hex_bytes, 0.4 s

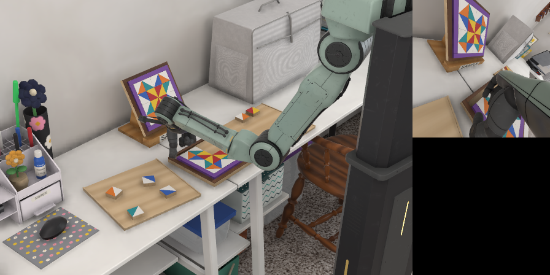R -82 1226 1894, 0 100 0, 35 0 94, 26, tips 22 25 129, 22 87 131, 8 52 89, -13 48 78. Base. Camera 1283, 0 53 85, 100 -1 0

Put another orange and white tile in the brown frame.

A713A77FF7ED802173C6580080080080080080080080780E8007FF810800800800
